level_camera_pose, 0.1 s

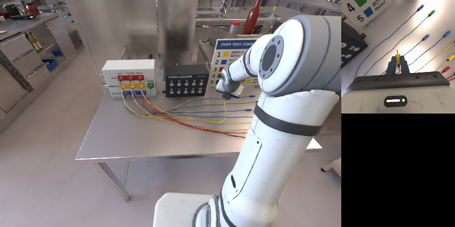R 304 473 585, 27 86 43, 84 1 -54, 12. Base. Head 3 46. Camera 591, 0 72 70, 100 0 0
R576618396527586543584501446012 B500500500 E500500

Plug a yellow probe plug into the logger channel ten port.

R568621399520586547592501460000
